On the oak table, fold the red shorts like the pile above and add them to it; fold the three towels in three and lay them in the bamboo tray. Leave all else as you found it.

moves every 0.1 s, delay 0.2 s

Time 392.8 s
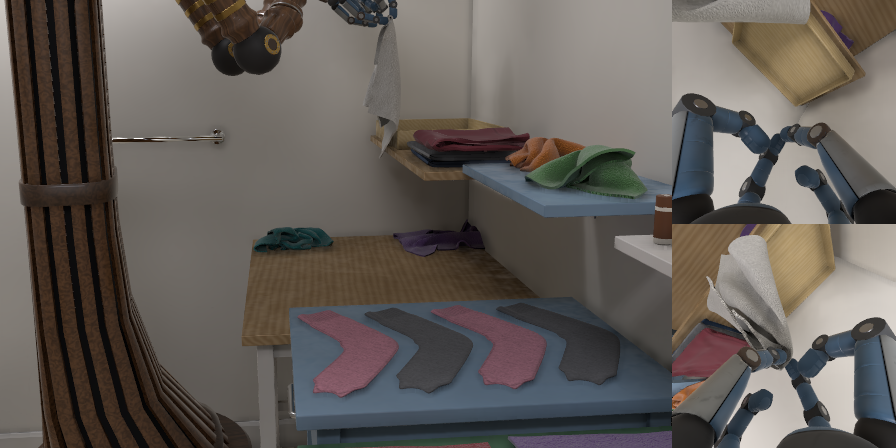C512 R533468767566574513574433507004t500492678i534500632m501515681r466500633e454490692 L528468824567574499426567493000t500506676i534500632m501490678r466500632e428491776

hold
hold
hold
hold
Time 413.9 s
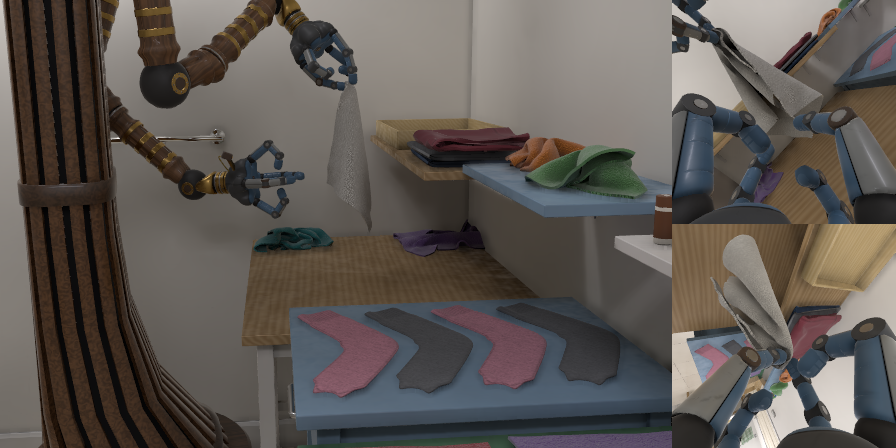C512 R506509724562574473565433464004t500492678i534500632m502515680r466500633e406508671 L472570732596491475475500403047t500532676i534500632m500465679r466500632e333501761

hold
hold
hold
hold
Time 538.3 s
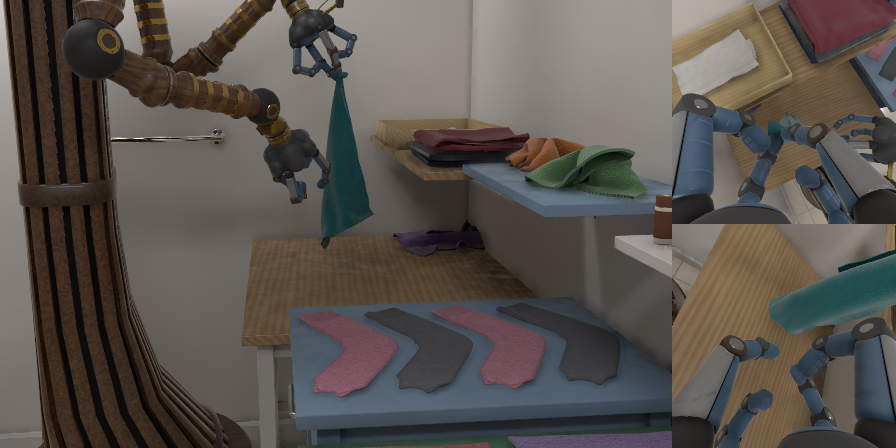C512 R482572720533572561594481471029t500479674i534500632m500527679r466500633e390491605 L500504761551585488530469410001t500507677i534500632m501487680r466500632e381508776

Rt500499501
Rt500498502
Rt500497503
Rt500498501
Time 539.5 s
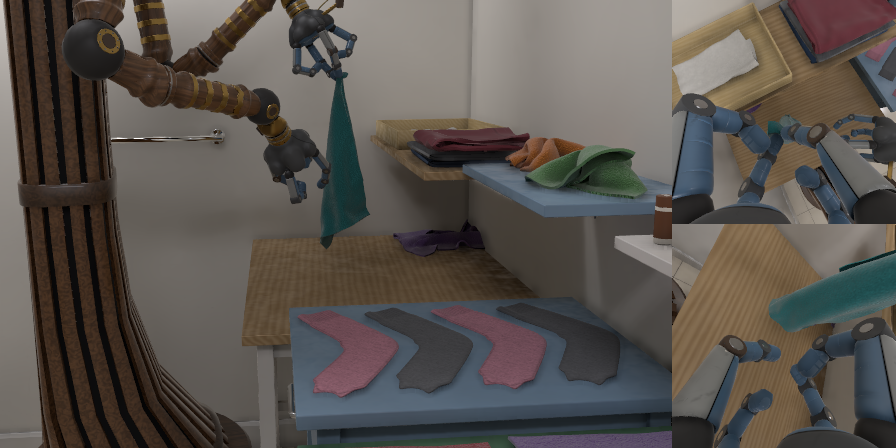C512 R482572720533572561594481471028t500480673i534500632m500527679r466500633e390491605 L500504761551585488530469410001t500507677i534500632m501487680r466500632e381508776

Rt500502498
hold
hold
hold
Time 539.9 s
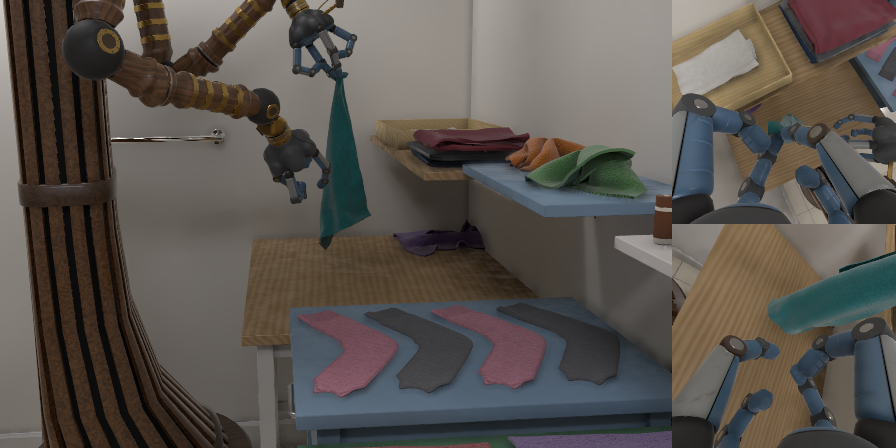C512 R482572720533572561594481471029t500479674i534500632m500527679r466500633e390491605 L500504761551585488530469410001t500507677i534500632m501487680r466500632e381508776

Rt500499501
Rt500498502
Rt500497502
Rt500499501
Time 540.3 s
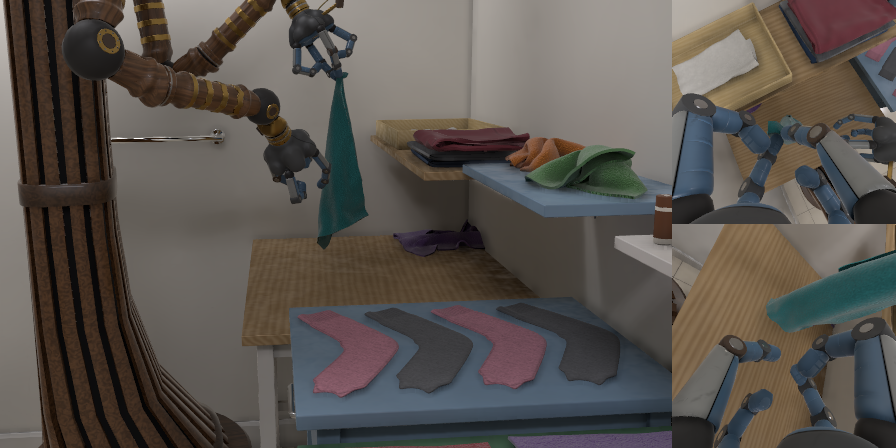C512 R482572720533572561594481471028t500480673i534500632m500527679r466500633e390491605 L500504761551585488530469410001t500507677i534500632m501487680r466500632e381508776

Rt500502498
hold
hold
hold
Rt500499501
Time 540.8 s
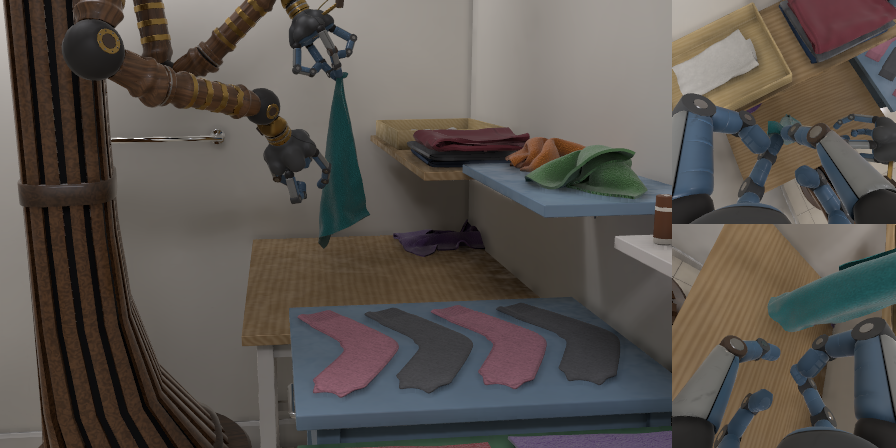C512 R482572720533572561594481471028t500480672i534500632m500527679r466500633e390491605 L500504761551585488530469410001t500507677i534500632m501487680r466500632e381508776

Rt500498502
Rt500497503
Rt500499501
Rt500502498
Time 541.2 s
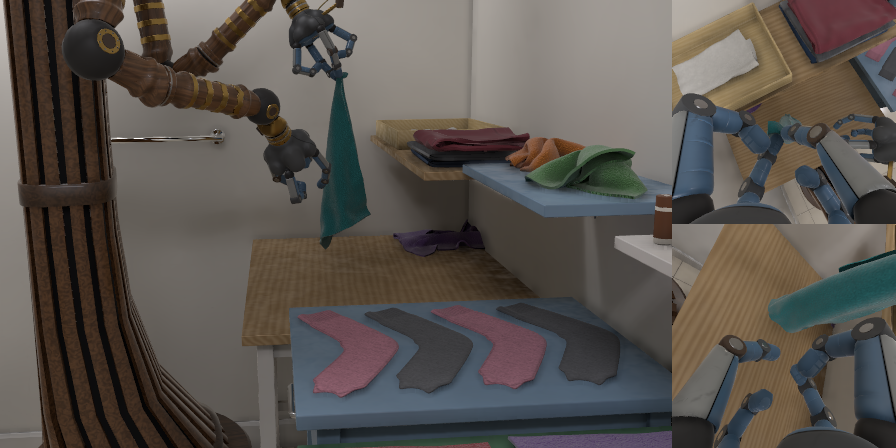C512 R482572720533572561594481471030t500478675i534500632m500527679r466500633e390491605 L500504761551585488530469410001t500507677i534500632m501487680r466500632e381508776

hold
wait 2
Rt500499501
Rt500498502
Rt500497502
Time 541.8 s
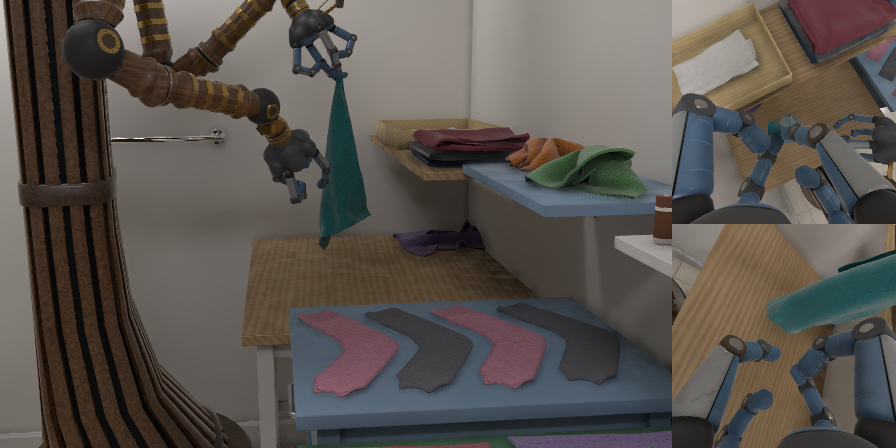C512 R482572720533572561594481471028t500480673i534500632m500527679r466500633e390491605 L500504761551585488530469410001t500507677i534500632m501487680r466500632e381508776

Rt500499501
Rt500502498
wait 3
Rt500499501
Rt500498502
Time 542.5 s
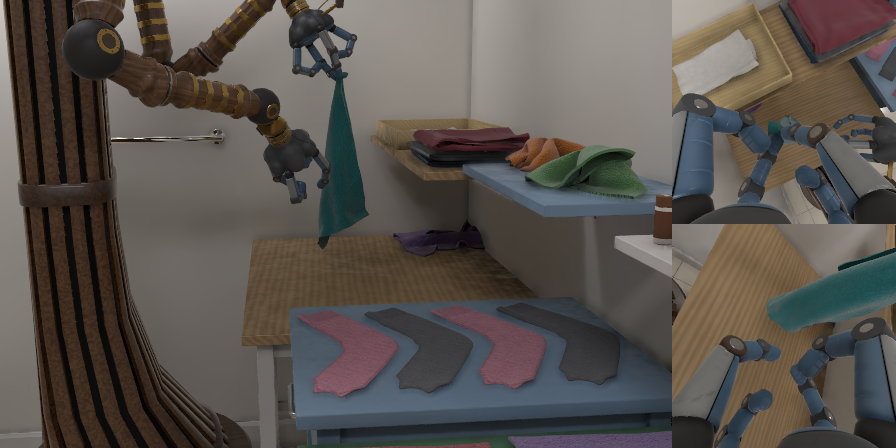C512 R482572720533572561594481471028t500480672i534500632m500527679r466500633e390491605 L500504761551585488530469410001t500507677i534500632m501487680r466500632e381508776

Rt500498503
Rt500499501
Rt500502498
hold
hold
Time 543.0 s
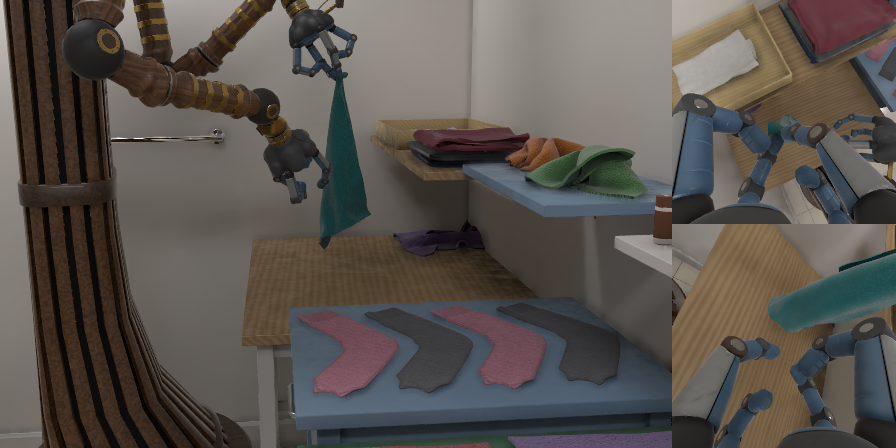C512 R482572720533572561594481471028t500479674i534500632m500527679r466500633e390491605 L500504761551585488530469410001t500507677i534500632m501487680r466500632e381508776

hold
Rt500499501
Rt500498502
Rt500497502
hold
Rt500502498
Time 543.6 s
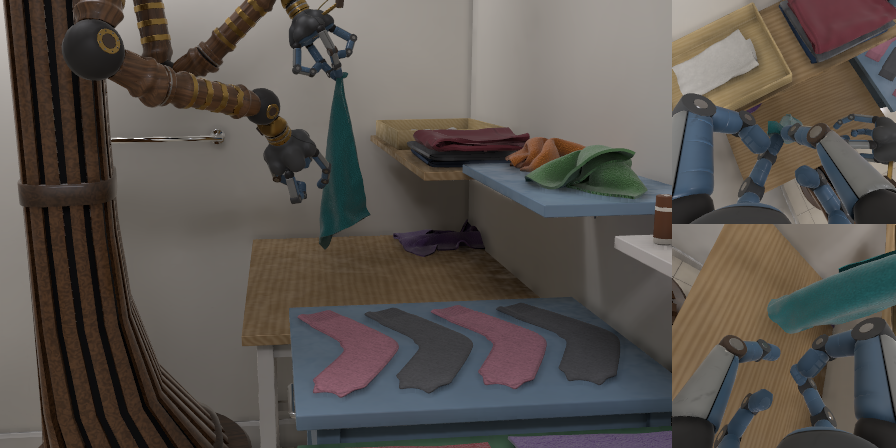C512 R482572720533572561594481471030t500478674i534500632m500527679r466500633e390491605 L500504761551585488530469410001t500507677i534500632m501487680r466500632e381508776

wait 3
Rt500499501
Rt500498502
Rt500497502e495502505
Re490504509
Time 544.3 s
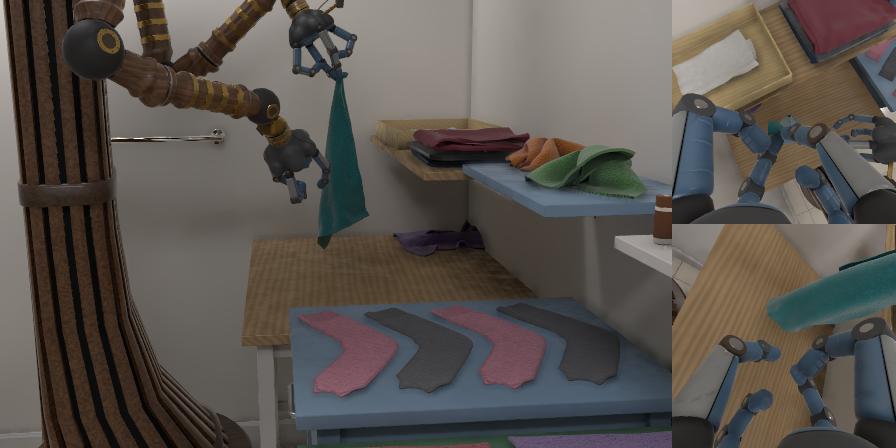C512 R482572720533572561594481471028t500480673i534500632m500527679r466500633e390491605 L500504761551585488530469410001t500507677i534500632m501487680r466500632e381508776

Rt500502498e489504510
Re490504510
R498499501501502499500e486504511 L499499501500499500500
R497499503504505498500e481503510 L500500500500497500500
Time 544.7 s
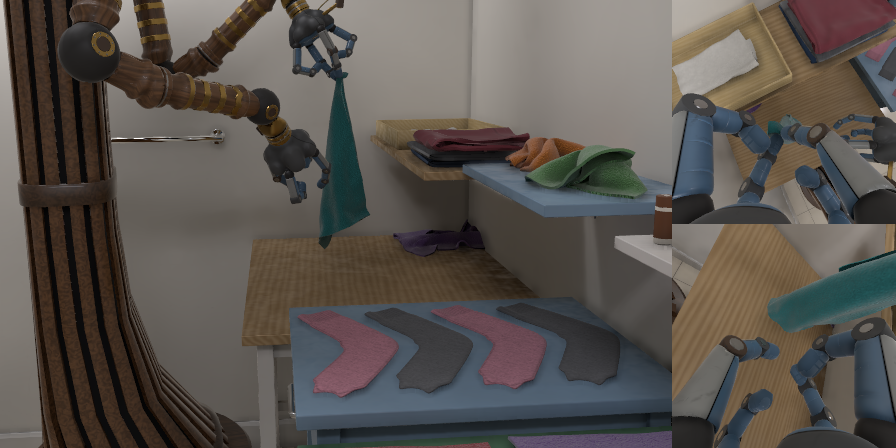C512 R482572720533572561594481471029t500479673i534500632m500527679r466500633e385493608 L500504761551585488530469410001t500507677i534500632m501487680r466500632e381507776

R496498505507507497500t500499501 L500499499500495500500
R494498507508507496500t500498502 L500499499500494500500
R492497510507507496500t500497503 L500499499500494499500
R491496512507507496500t500498501 L501499499500494499500
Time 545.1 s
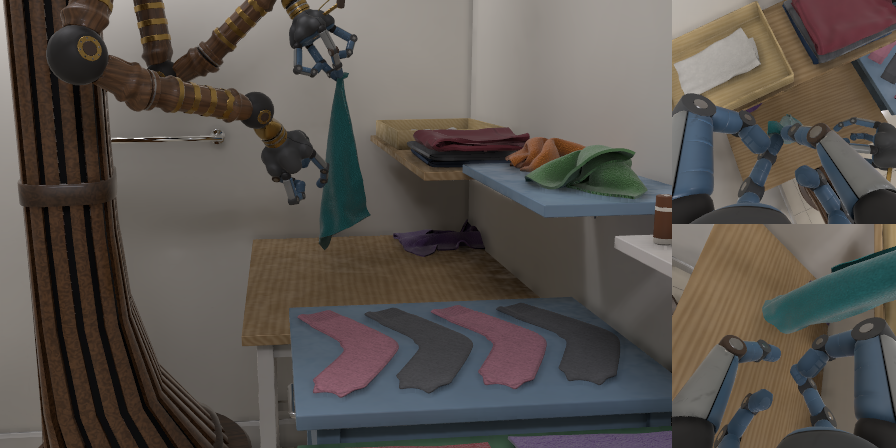C512 R482571721539567563591481464028t500480673i534500632m500527679r466500633e379493611 L500504761551585490534469411001t500507677i534500632m501487680r466500632e382507776

R491496514508508496500t500502498 L501499499500494500500
R491496515508508496500 L502499499500493500500
R491495516508507496500 L502499499500492500500
R492496516507507496500 L501499498500492500500
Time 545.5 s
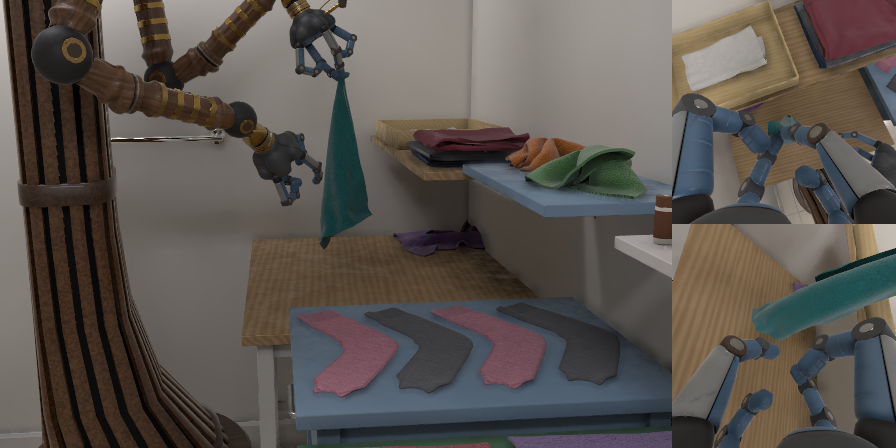C512 R479570726551556565584481450029t500479674i534500632m500527679r466500633e368493617 L502504760552585495543469415001t500507677i534500632m502486680r466500632e383507774

R493496516507507496500t500499501 L501499498500492500500e503499491
R494495515508507496500t500498502 L502499499501492500500
R495496513508507496500t500497502 L502500497501491500500
R497496513507507496500 L502499498500491500500
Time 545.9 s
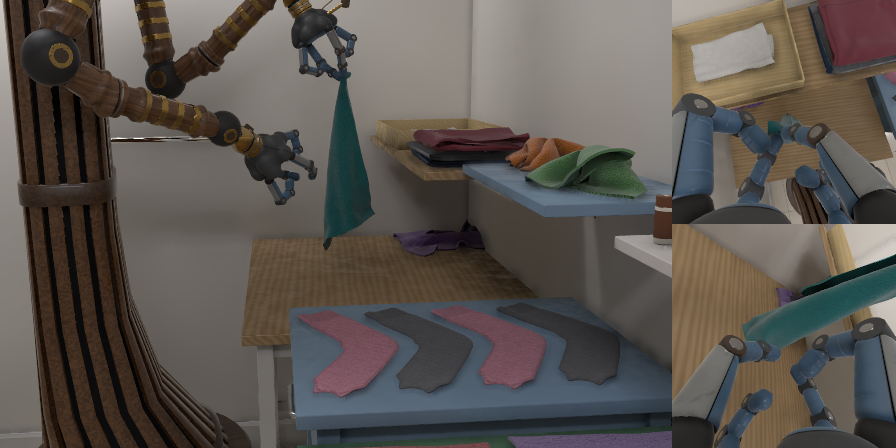C512 R477567733561546565577482439028t500480673i534500632m500527679r466500633e361494626 L503504760552585501553469421001t500507677i534500632m502486680r466500632e384507771

R498497513506507497500t500502498 L502499498500492500500
R499496514507506497500 L502499498500492499500
R500496515507506497500 L502499498500491499500
R500496515506506497500 L502499498500491500500
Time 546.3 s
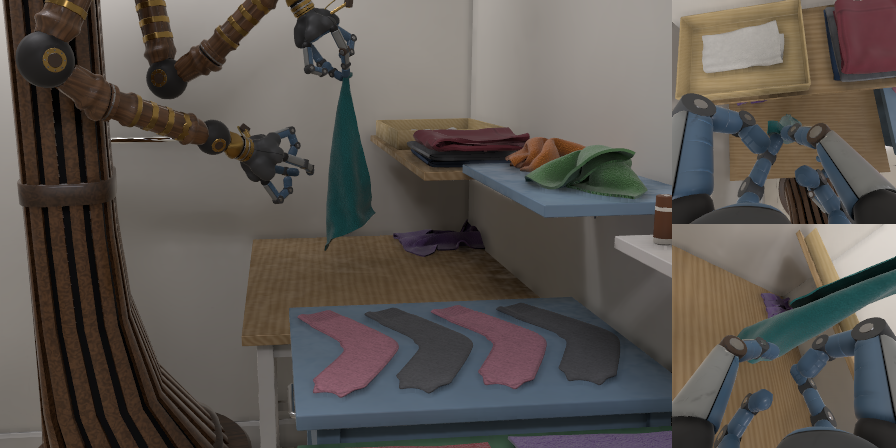C512 R476566739570536562569485429029t500479674i534500632m500527679r466500633e356495634 L504504759552585509563469429001t500507677i534500632m502486680r466500632e386506768

R501497514506506497500t500499501 L502499498500492500500
R501497514507506496500t500498502 L502499498501493500500
R502496514507506496500t500497503 L502499498501493500500
R502496513506506497500t500499501 L501499498500493500500
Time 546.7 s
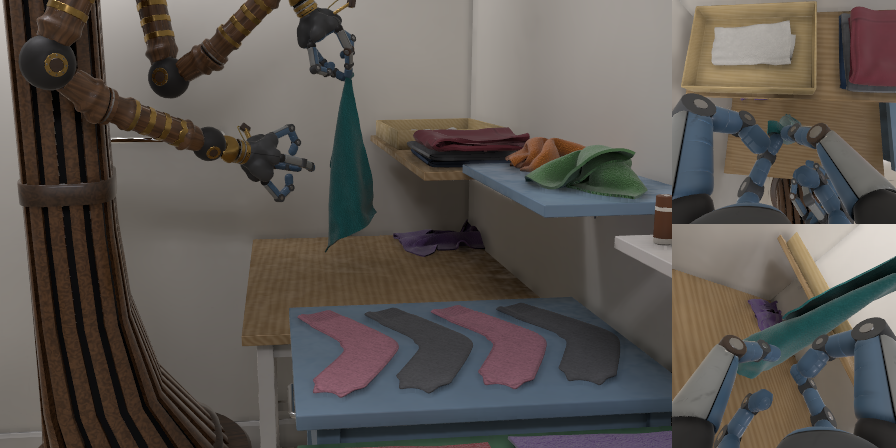C512 R477564745577526558562490422028t500480673i534500632m500527679r466500633e355497643 L506504758550585515571469438001t500507677i534500632m502486680r466500632e388505764

R501497511506507497500t500502498 L501499499500493500500
R500498509506507497500 L501499499500494500500
R500498507506506497500 L501500498500494500500
R500498505507506496500 L501499498500495500500
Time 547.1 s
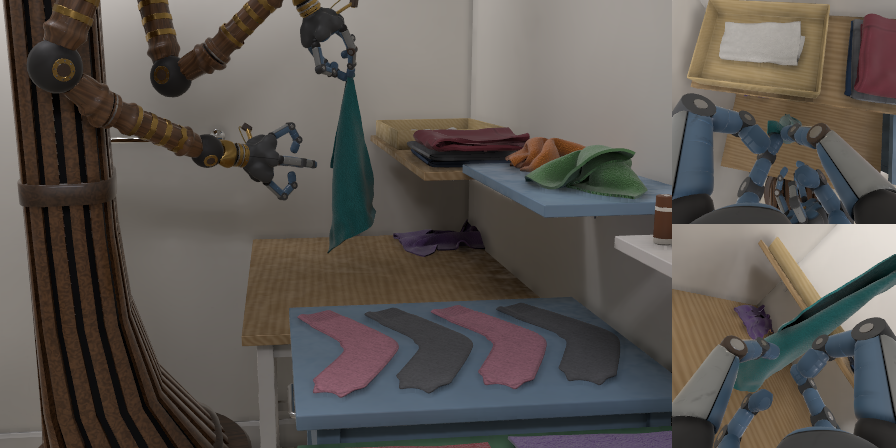C512 R479562750584517552553495416029t500479674i534500632m500527679r466500633e355498651 L507504758548585521578469445001t500507677i534500632m502486680r466500632e390505761

R500499503505505497500t500499501 L500499499500496500500
R499500502t500498502
R499500500501501500500t500497502
Rt500499501
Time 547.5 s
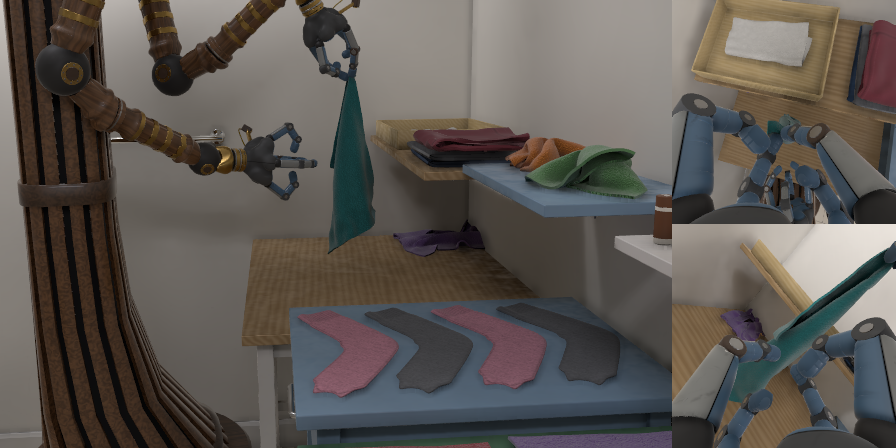C512 R480562752588509546546499411028t500480673i534500632m500527679r466500633e357500655 L508504757547585524582469451001t500507677i534500632m503486680r466500632e392504759

Rt500502498
hold
hold
hold
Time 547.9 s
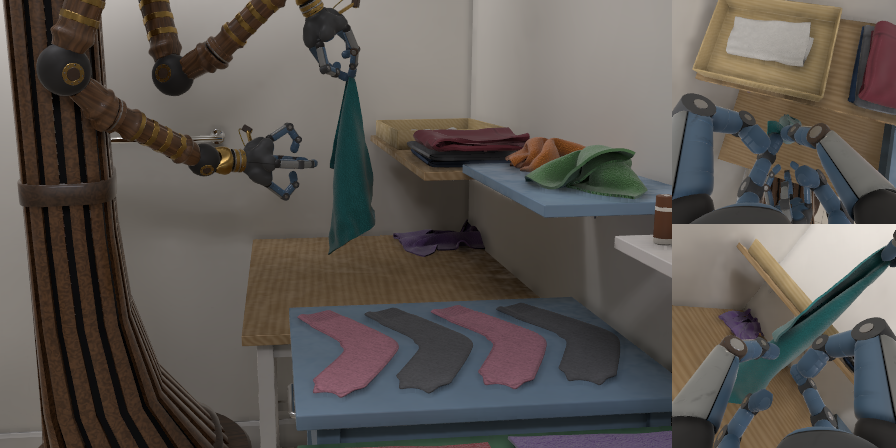C512 R480562752588509546546500411029t500479674i534500632m500527679r466500633e357500655 L508504757547585524581469451001t500507677i534500632m503486680r466500632e392504759

Rt500499501 L499499500
Rt500498502
Rt500498502
hold
Rt500502498e505501495
